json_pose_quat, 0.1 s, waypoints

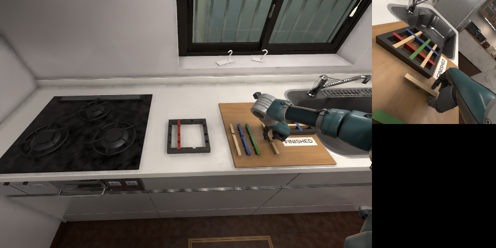R 560 -400 32, 0 0 -100, -1 -100 0, 11, tips 15 29 124, 15 65 126, 7 43 74, -10 40 66, -21 39 60. Base. Head -2 47. Camera 133 -7 597, 68 -2 -74, -3 -100 0
{"arm": {"position": [0.560, -0.400, 0.032], "rotation": [0.000, -1.000, 0.003, 0.002], "gripper": 0.011, "thumb": [0.015, 0.029, 0.124], "index": [0.015, 0.065, 0.126], "middle": [0.007, 0.043, 0.074], "ring": [-0.010, 0.040, 0.066], "little": [-0.021, 0.039, 0.060]}, "base": [0.000, 0.000, 0.000], "head": [-0.032, 0.823]}

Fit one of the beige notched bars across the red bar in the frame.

{"arm": {"rotation": [0.000, -1.000, -0.002, 0.002], "gripper": 0.003, "thumb": [0.015, 0.033, 0.124], "index": [0.016, 0.058, 0.126], "ring": [-0.010, 0.041, 0.065], "little": [-0.021, 0.039, 0.059]}, "head": [-0.029, 0.824]}
